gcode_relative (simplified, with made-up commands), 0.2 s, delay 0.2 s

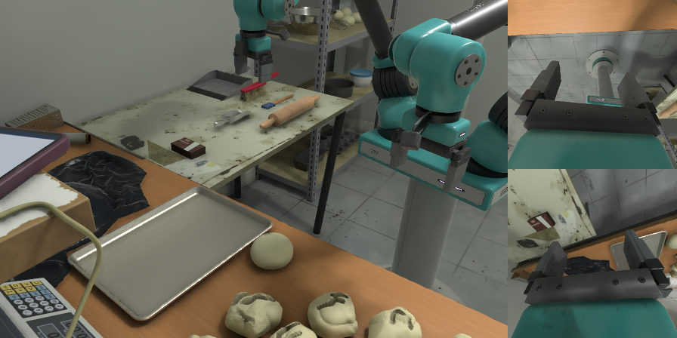R 589 -302 1119, 0 0 -100, 0 100 0, 94. L 683 296 1106, 0 0 -100, 0 -100 0, 94. Camera 1329 621 1483, -55 -68 -49, -78 63 0

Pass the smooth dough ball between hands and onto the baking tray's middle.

T2 G91 G1 X3.5 Y-4.7 Z-3.7 A0.0 B0.0 C-1.0 S94.0
